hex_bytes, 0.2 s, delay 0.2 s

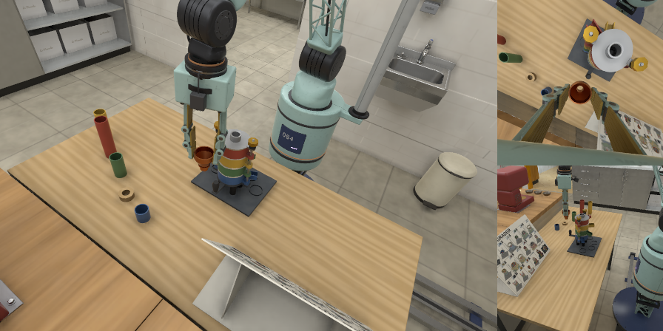R -62 521 571, -1 100 -2, 98 1 -21, 56. Base. Camera 774, 8 70 71, 99 -11 0

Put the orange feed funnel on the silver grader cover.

9AF8F5646800800800BC6800800800
